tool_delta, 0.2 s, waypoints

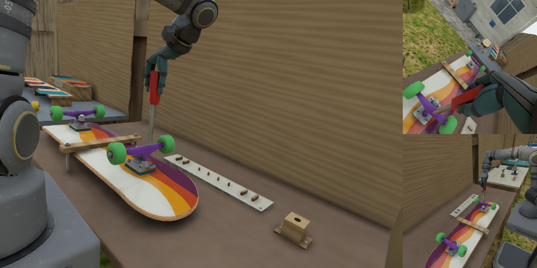R -109 72 618, 0 100 0, -77 0 64, 23, tips 12 25 106, 18 60 107, 3 60 108. Base. Camera 377, 4 28 96, 99 -14 0

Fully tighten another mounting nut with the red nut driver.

R494492501499500464485t500512497i500493499m501495499 B500500500
